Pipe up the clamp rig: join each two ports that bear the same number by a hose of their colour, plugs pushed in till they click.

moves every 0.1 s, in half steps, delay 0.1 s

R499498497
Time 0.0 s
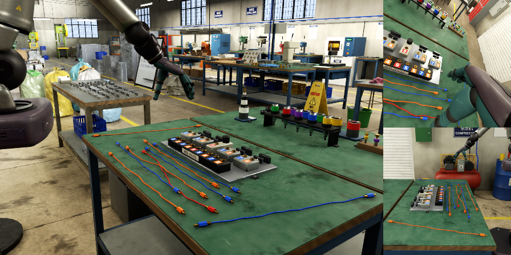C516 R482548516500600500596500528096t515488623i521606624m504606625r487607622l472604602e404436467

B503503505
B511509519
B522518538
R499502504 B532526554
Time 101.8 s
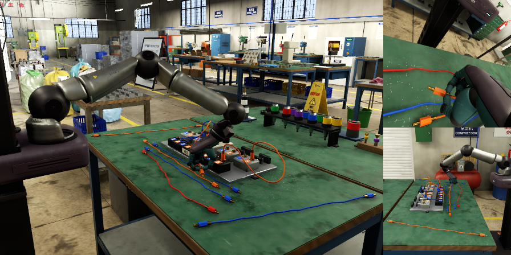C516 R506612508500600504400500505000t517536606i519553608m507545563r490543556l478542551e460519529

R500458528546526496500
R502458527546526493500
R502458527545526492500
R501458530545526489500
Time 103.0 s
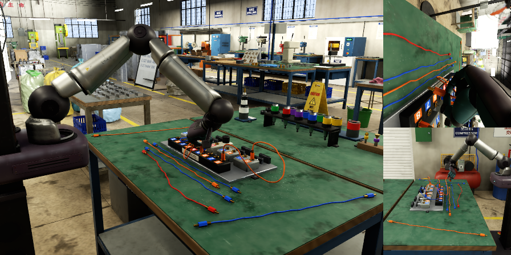C516 R509595529532572562411500545000t517536606i519553608m507545563r490543556l478542551e457499514

R500482567541526477500
R502482568539526476500
R503486570538528474500
R508494576537526472500
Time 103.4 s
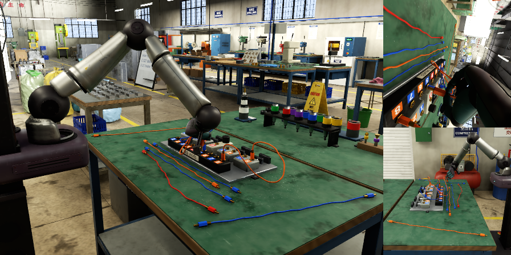C516 R510592540549552570418500557000t517536606i519553608m507545563r490543556l478542551e455496513

R517508581533526473500
R528530578525518480500
R534546567515512487500t503514492i503488492l500500499
R532546549t503516490i503485490
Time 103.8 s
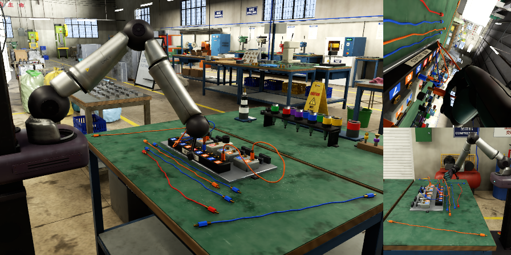C516 R514593552563533570426500567000t517536606i519553608m507545563r490543556l478542551e457501514

R524536532t503519488i504483488
R515524519t503521487i504482487
R513518513t503517490i503485490m500500499
Rt502513493i502489493r500501499
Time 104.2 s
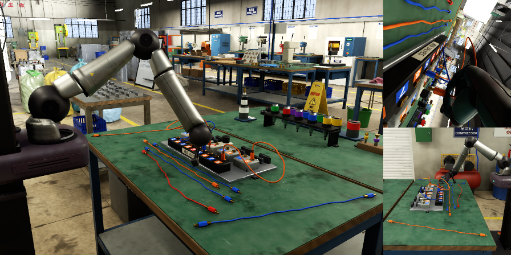C516 R518598557565531570427500568000t517537606i519553607m507545563r490543556l478542551e460505516

R504506505r500500499
hold
hold
hold
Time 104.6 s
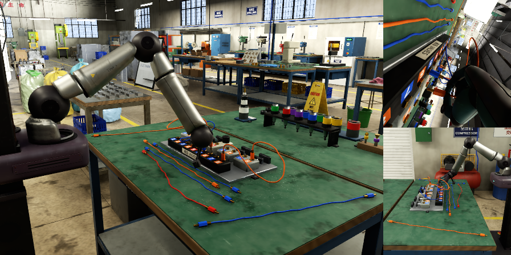C516 R519600558565531570427500568000t516536606i520553608m507545562r490543555l478542550e461507516

hold
hold
hold
R494506499
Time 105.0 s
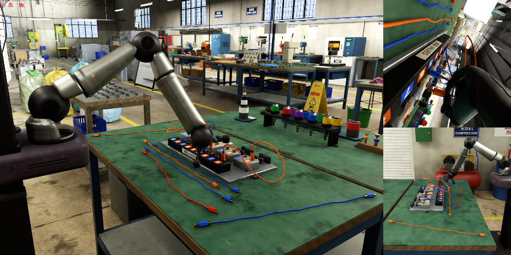C516 R519600558565531570427500568000t516536606i520553608m507545562r490543555l478542550e461507516

R490516500499500498500
R490520500
R493520501
R497514500
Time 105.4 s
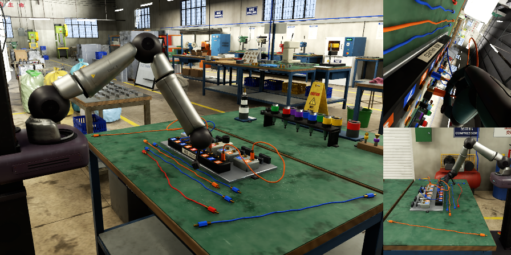C516 R518602559565531569427500568000t516536606i520553608m507545562r490543555l478542550e461508517

R499512498
R501508494498500501500
R501506492
R503504487497500503500
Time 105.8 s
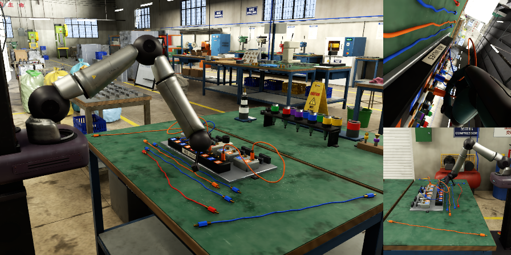C516 R518604559565531569427500568000t516537606i520553608m507545562r490543555l478542550e462509517

R504506486497500503500t503515491i502486491m500500501r500500501
R505506483495500504500t504518489i503484489
R505508483t504520487i504482487
Rt504522485i505480485
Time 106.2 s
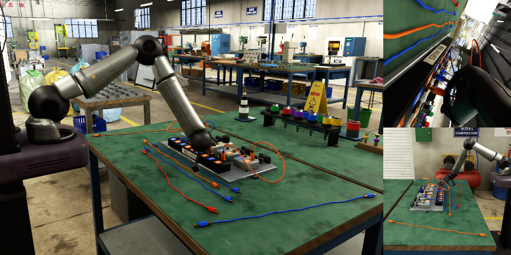C516 R518604558564532569427500568000t517537606i519553608m507545563r490543556l478542550e462510517

Rt504524483i505478482
Rt504525482i505477481
Ri506477481
hold
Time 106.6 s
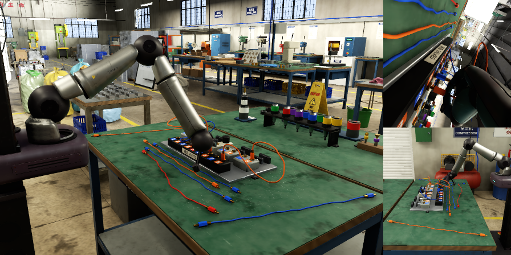C516 R519604557564533569427500568000t517537606i519554608m507545563r490543556l478542550e462510516

hold
R501512492t505526480i506475479
R502516490
R502518490
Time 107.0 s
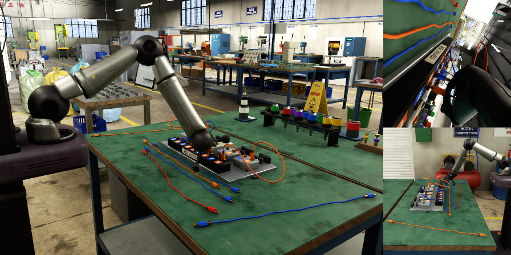C516 R519605557564534569427500568000t517538606i519554608m507545563r490543556l478542550e462510516

R501520489
R501524489
R501528489
R498530488
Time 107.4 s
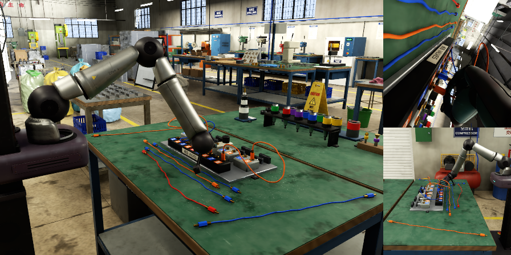C516 R519606556564533569427500568000t517538606i519554609m507545563r490543556l478542550e463511516

R498532488
R501526489
R503528487
R502528490
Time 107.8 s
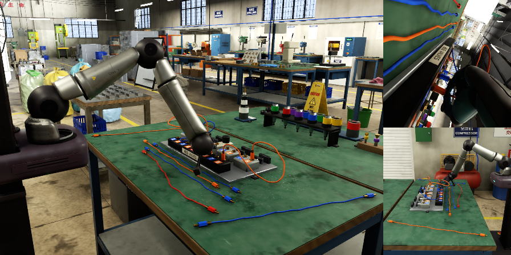C516 R519607556564532570427500568000t517539606i519555609m507545563r490543556l478542550e464512516

R504528492
hold
hold
hold
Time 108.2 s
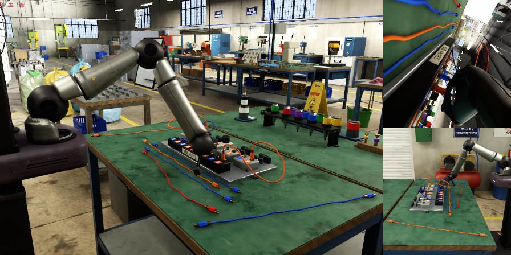C516 R519607556564532570427500568000t517539606i519556608m507545563r490543556l478542550e464513516

R499520493t504522483i506475481m500500501l501499501
R496514495t502512492i503487491m500499505r499500503l500500503
R495506497t501497499i500503498m500498508r500498505l501498506
R493500498t500490502i499509500m500499506r500497508
R493498498t500489503i499509500
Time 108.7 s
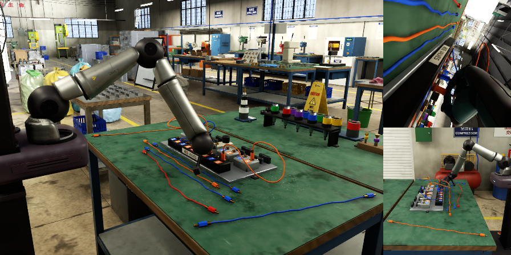C516 R519607556564534569427500568000t517537605i518559607m507543570r490541561l478540556e463512516

Rt501490502i499508501m499500502r500499505l500500502
R497494500500500500500t500498499i499503500m499500504r500500502l500500502
Ri500499500
hold
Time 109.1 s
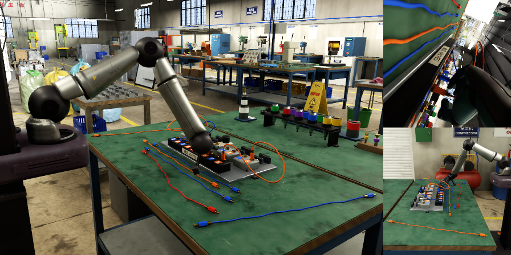C516 R519607556564534569427500568011t518529607i517566608m506543573r490540566l478540558e463511516

Rl500500501
hold
hold
Rl501499501
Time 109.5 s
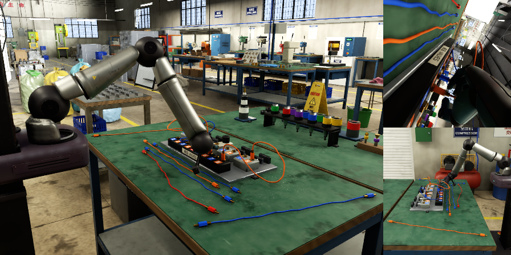C516 R519607556564535569427500568009t517530606i518565608m506543574r490540566l479539560e463511516

hold
R495498497
R485492484
R472482472
R464472459
R456462453
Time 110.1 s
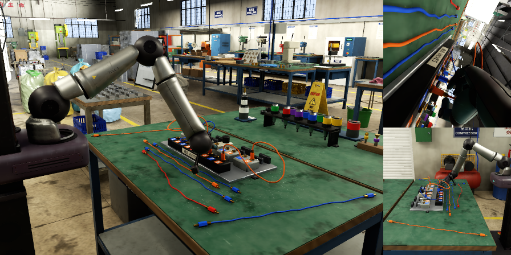C516 R516605554564534569427500568009t517530606i518565608m506543574r490540566l479539560e462508515

R447448451497506503500
R435438455494512508500
R434446474486522514500
R439464495482528520500
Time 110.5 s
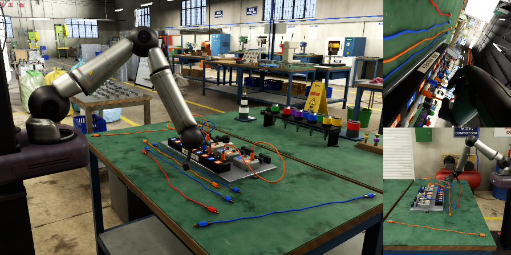C516 R508598547566537565429500571009t517530606i518565608m506543574r490540566l479539560e455497514

R447484515481534524500
R452496524480536526500
R455500527480538529500
R456502528481538531500
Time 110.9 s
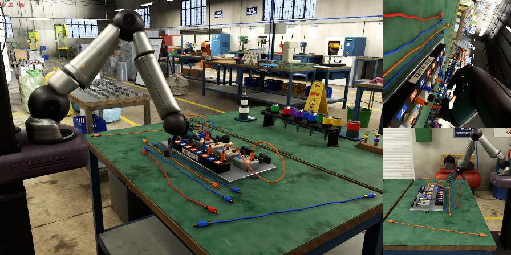C516 R501595548571551549443500582009t517530606i518565608m506543574r490540566l479539560e443487517

R457502530484538531500
R457504530485538533500
R457504530487538531500
R457502530488538533500
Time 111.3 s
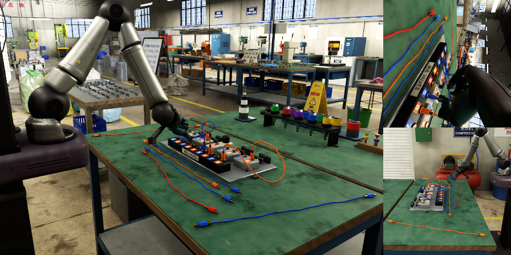C516 R494597552568567529461500592009t517530606i518565608m506543574r490540566l479539560e433480519

R456502528490538532500
R459502529491538533500
R459504529494538533500
R459502529495538535500
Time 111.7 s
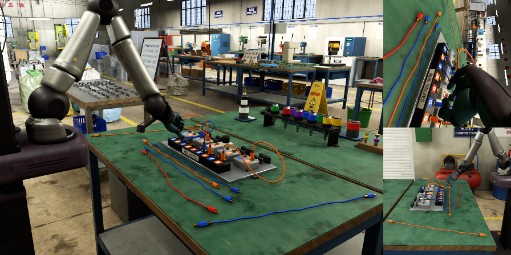C516 R488598556561578514478500597009t517530606i518565608m506543574r490540566l479539560e426477519

R459504529497538534500
R460502527499538534500
R460504527499538534500
R459502529502538534500
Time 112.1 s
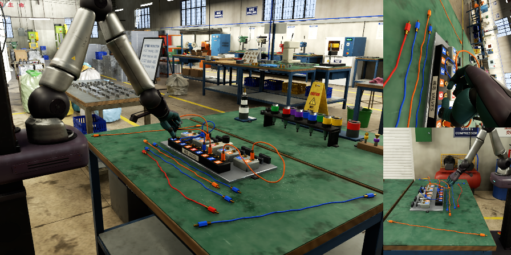C516 R481599561545589500501500600009t517530606i518565608m506543574r490540566l479539560e421474518

R459502529504538533500
R460504527507538533500e498496491
R460504527508538535500e504498492
R460504527509538534500e508500491
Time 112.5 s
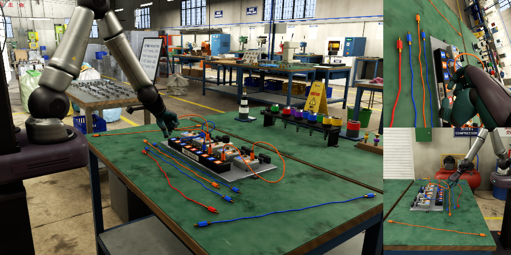C516 R474600565528596494521500598009t517530606i518565608m506543574r490540566l479539560e421473516

R460506527511538532500
R459510526513538531500
R459514526515538531500
R459518526515538531500
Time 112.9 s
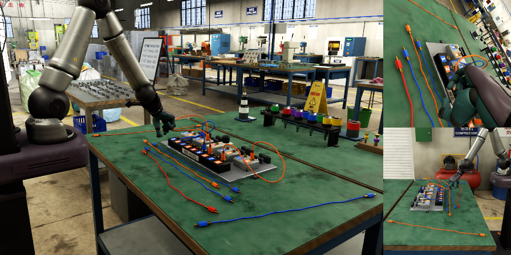C516 R467601570510599496541500591009t517530606i518565608m506543574r490540566l479539560e422473516

R459522526518538532500
R459526526520538530500
R458528527521538529500
R459528526522538526500
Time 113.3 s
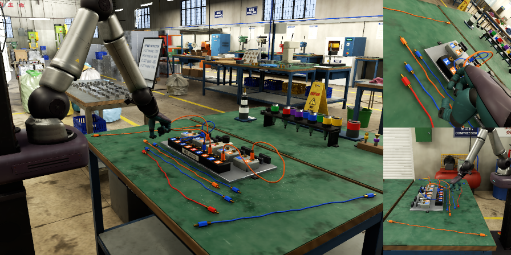C516 R460605574493600505558500581009t517530606i518565608m506543574r490540566l479539560e423476520

R458530527523538525500
R459530526525538524500
R459536526526538523500
R462544523525536521500
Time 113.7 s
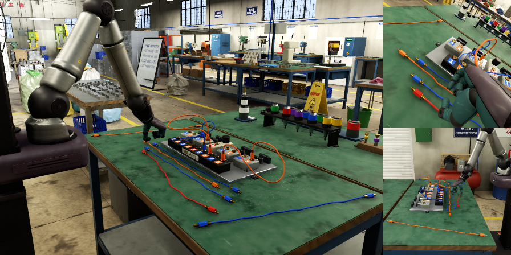C516 R453610580482596520574500567009t517530606i518565608m506543574r490540566l479539560e422479527

R470556517520528515500
R479564509513520510500e509558568
R490550503
hold
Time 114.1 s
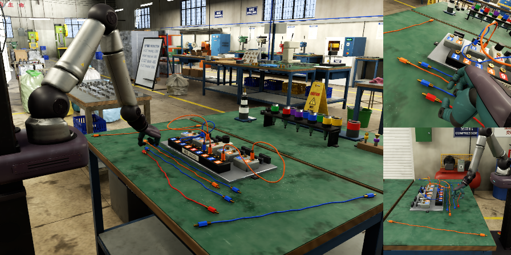C516 R449618583478592532583500556009t517530606i518565608m506543574r490540566l479539560e423487537

R499510498503502500500
hold
hold
hold
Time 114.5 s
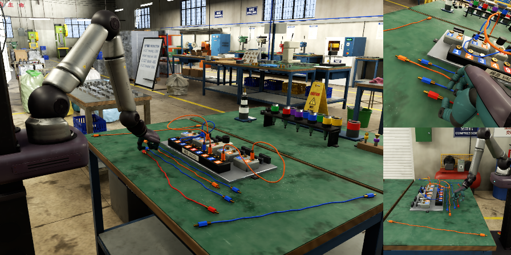C516 R448621584478591534584500554009t517530606i518565608m506543574r490540566l479539560e423489538

R492518506
R487536516500498500500
R486548517
R490544513
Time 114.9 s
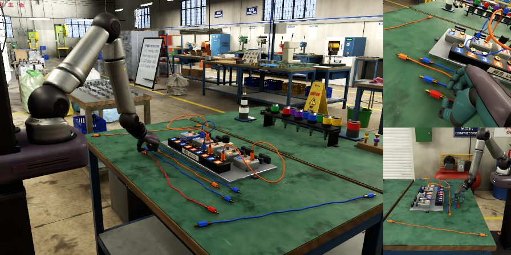C516 R447625586478592534583500555009t517530606i518565608m506543574r490540566l479539560e424493542

R495530504
hold
hold
hold
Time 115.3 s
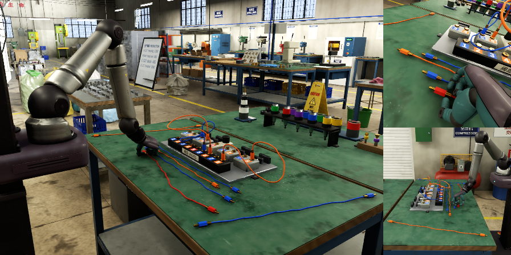C516 R447628586478591534583500555009t517530606i518565608m506543574r490540566l479539560e425496544

hold
Rt500505500i500495500
hold
Ri501495500
Ri501495500
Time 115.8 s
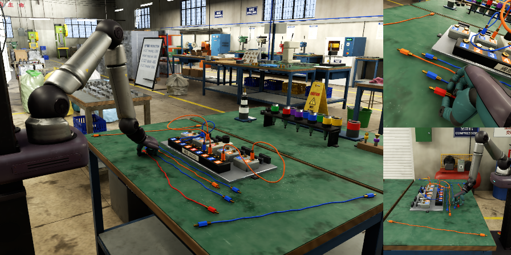C516 R447628586478591534583499555004t517534606i518562608m506543574r490540566l479539560e425496544

Ri501495500
Rt500497500i500495499
Ri500499499
Rt500501499i500497498m500500499l500500499
